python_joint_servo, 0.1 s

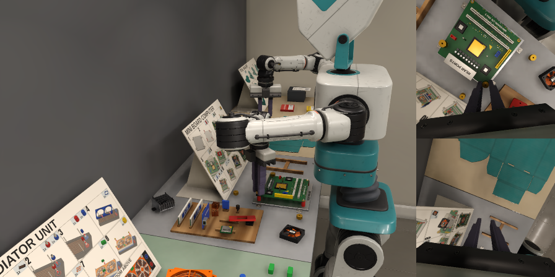R joints 98 71 -88 122 -83 97 128, 370 -310 168, 0 0 -100, -97 -23 0, 26. L joints 90 29 -103 125 82 -79 141, 318 80 50, 0 0 -100, -71 71 0, 19. Torso joints 399. Base. Camera 82 1303 722, 30 -88 -36, -95 -31 -3
right.servo_j([1.705, 1.247, -1.537, 2.126, -1.448, 1.685, 2.227])
right.gripper.move(0.026)
left.servo_j([1.571, 0.507, -1.806, 2.174, 1.438, -1.375, 2.466])
left.gripper.move(0.019)
torso.move(0.399)
base.move(0.000, 0.000, 0.000)

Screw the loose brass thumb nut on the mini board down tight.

left.servo_j([1.573, 0.506, -1.802, 2.173, 1.442, -1.377, 2.464])
left.gripper.move(0.014)
